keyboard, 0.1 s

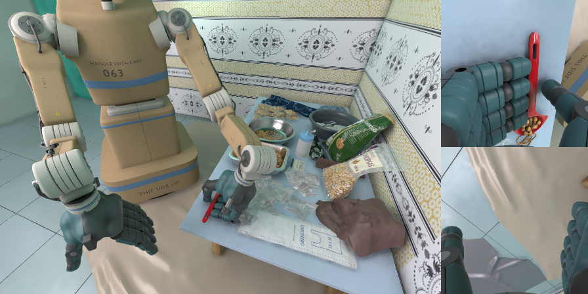R -289 517 268, 1 100 -1, 92 0 40, 156, tips 0 -96 181, 43 93 184, 14 93 184, -14 93 184, -43 93 184. L -5 571 439, -36 92 17, -84 -40 35, 19, tips 0 55 180, 43 10 166, 14 10 166, -14 10 166, -43 10 166. Camera 575, -1 59 81, 100 1 0

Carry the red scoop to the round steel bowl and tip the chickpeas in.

L> x6
